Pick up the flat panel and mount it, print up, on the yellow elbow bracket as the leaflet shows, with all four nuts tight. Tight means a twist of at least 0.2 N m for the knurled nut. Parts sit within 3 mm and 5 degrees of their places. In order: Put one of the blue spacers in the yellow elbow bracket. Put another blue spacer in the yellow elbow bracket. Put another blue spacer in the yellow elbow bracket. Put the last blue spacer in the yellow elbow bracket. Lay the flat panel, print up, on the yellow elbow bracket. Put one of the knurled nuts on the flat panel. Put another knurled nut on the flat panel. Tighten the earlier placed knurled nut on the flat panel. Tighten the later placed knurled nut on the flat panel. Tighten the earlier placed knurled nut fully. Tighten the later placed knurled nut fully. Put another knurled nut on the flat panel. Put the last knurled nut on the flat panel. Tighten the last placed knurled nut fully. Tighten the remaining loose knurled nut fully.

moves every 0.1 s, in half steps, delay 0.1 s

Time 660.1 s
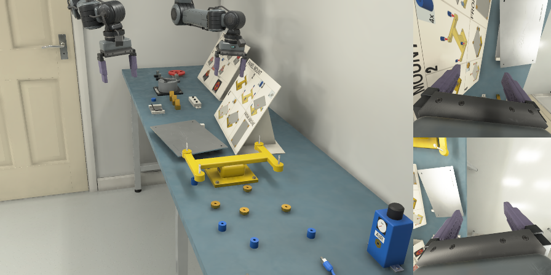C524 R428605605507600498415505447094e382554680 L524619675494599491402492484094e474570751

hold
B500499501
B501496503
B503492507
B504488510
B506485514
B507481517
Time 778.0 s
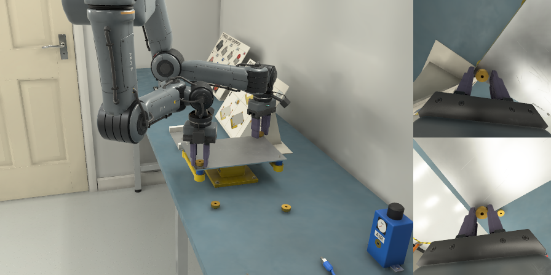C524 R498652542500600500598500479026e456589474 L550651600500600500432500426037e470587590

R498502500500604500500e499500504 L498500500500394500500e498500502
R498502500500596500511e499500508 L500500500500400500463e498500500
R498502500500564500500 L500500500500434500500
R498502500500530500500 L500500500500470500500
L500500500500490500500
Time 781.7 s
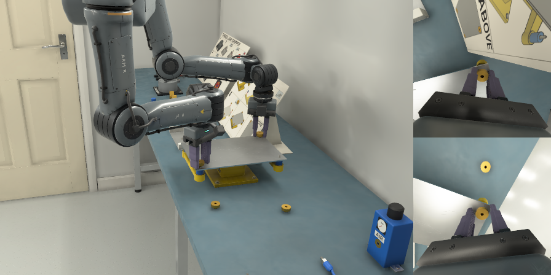C524 R498652542500600500451500413037e456589474 L550652600500600500593500463024e470587600

R500502502500394500500e498500502 L500502502500608500500e499500506
R498502498500394500500e498500502 L500502502500606498500e497500505
R500498502500394500500e498500500 L500502502500606498500e495500505
R500500502500394500500e498500500 L500502502500606500500e497500505
R498500502500402500463e500500500 L500502502500606500500e499500506
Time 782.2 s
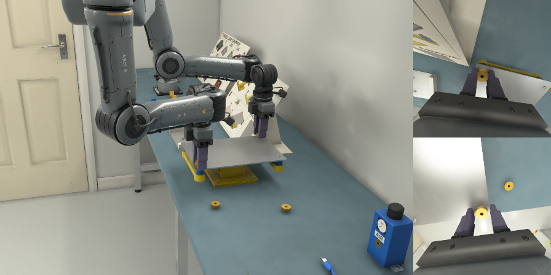C524 R498652542500600500549500413037e456589474 L550652600500600500516500401024e470587600

R500500500500434500500 L500502502500606500500e502500510
R500500500500470500500 L500502500500600500513e504498512
R502500500500490500500 L500502500500566500500
L500502500500530500500
hold
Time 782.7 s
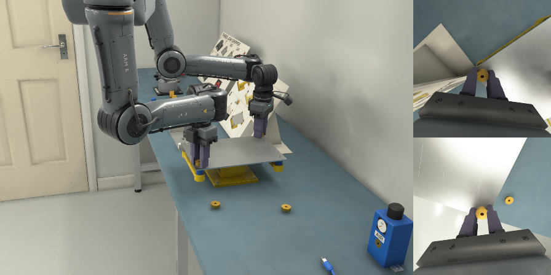C524 R498652542500600500574500433025e457589474 L549652600500600500448500414032e471587602

hold
L500500500
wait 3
R498500500500546500500 L500500500500454500500
R498500500500590500500 L500500500500410500500
R498500500500604500500 L498500498500396500500
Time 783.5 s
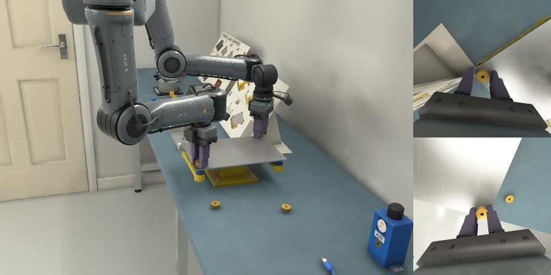C524 R498652542500600500556500417024e455589472 L550652600499600500468500405037e469587600

R498500500500606500500 L500498502502394498500
R498500500500608500500 L500500500502394500500
R498500500500608500500 L500500500500394500500
R498500500500606500500 L500500500500394500500
R498500500500606500500 L498500500500394500500
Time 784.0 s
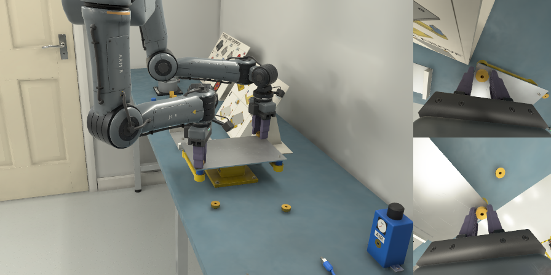C524 R498652542500600500459500409024e451589468 L550652600500600500566500424037e463589596

R498500500502606500500 L500500500502396500500
R498500500502608500500 L500500500502396500500
R498500500500608500500 L500500500500394498500
R498500500500606500500 L500502500500394500500
R498500500500606500500 L500500500500396500500
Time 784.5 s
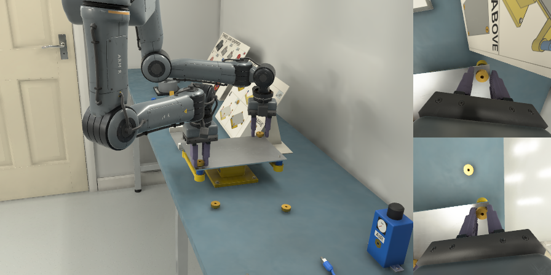C524 R498652542500600500401500488024e451589465 L549652600500600500598500517037e460589595

R498500498500606500500 L500498500502394500500
R498500498502606500500 L498500500500394500500
R498500500500606500500 L500500500500394500500
R498500500500606502500 L500500498500396500500
R498500500500606500500 L500500500500396500500
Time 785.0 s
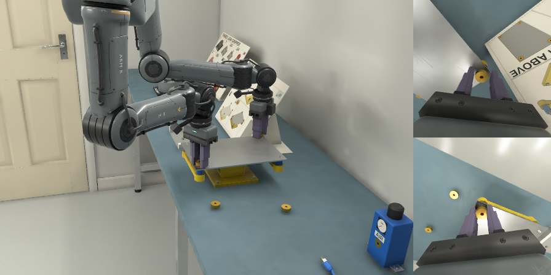C524 R498652542500600500438500579024e451589466 L549652600500600500535500594037e460589594

R498500500500606500500 L500500500500394502500
R498500500500606500500 L500500500500394502500e524500496
R498500500500606500500e511504521 L500500502500394500500
R498500500502608500500 L500502498500394500500
R498500500502608500500 L498502500500396502500
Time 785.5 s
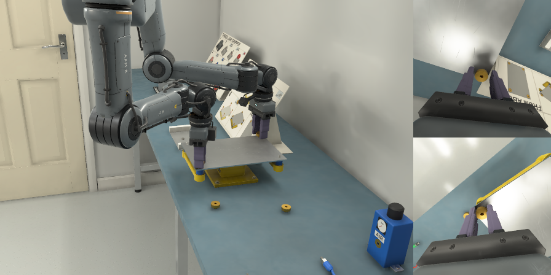C524 R498652542500600500535500594024e454590470 L550652600500600500438501578037e465589592

R498500500500606502500 L500500500500396500500
R498500500500606502500 L500500498500394500500
R498500500502606500500e498500516 L500500498500394502500e523496490
R498500500502606500500e495500505 L500500500500396502500e512498500
R498500500500606500500e496500503 L498502500500396502500e504500499
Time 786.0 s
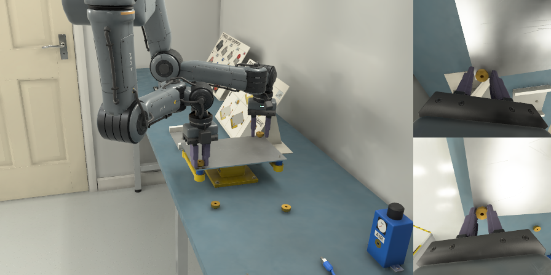C524 R498652542500600500598500518024e455590474 L550652600500600500401500487037e470588590

R498500500500604500500e498500500 L498500500500394500500e502498498
R498500500500604500500e498500498 L500500500502394500500e502500498
R498500500500606500500e500502500 L500500500500394500500e500500502
R498500500500600500513e501500504 L500500500500394500500e498502502
R498500500500566500500 L498500500500394500500e498502502
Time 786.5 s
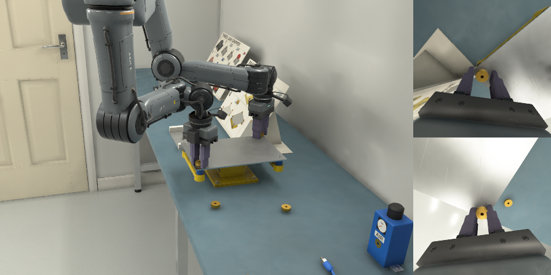C524 R498652542500600500567500426024e455589475 L550652600500600500460500408037e471587590

R498500500500530500500 L498500500500400500463e498500500
L500500500500434500500
L500500500500470500500
R502500500500500500500 L502500498500490500500
hold
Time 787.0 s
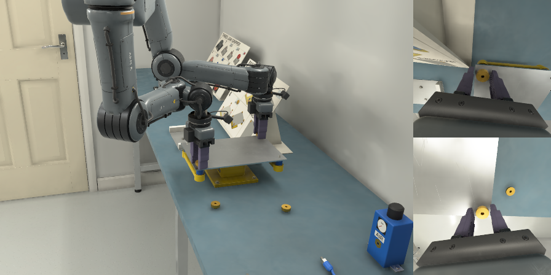C524 R498652542500600500549500413037e455589476 L550652600500600500521500402037e471587589

hold
hold
hold
hold
R500500500500454500500 L500500502500546500500
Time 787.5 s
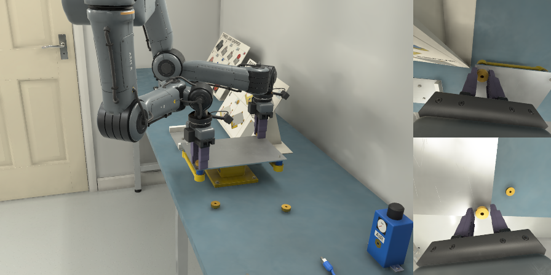C524 R498652542500600500549500413037e455589476 L550652600500600500522500402024e471587589

R500500500500408500500 L500500502500592500500
R500500498500394500500 L500500502500604500500
R502500500500394500500 L500500502500606500500
R502500500500394500500 L500500500500608500500
R500500500502394500500 L500500500500608500500
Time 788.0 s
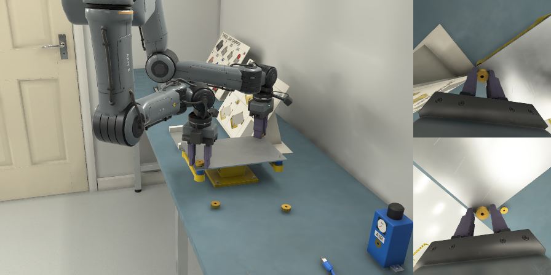C524 R498652542500600499600500492037e454589469 L550652600500600500433500426024e465589593

R500500498502394502500 L500500500500608500500
R500500498500394500500 L500500500500606500500
R500500502500394500500 L500500500500606500500
R500500500500394500500 L500500500500606500500
R500500498500394500500 L498500500500606500500
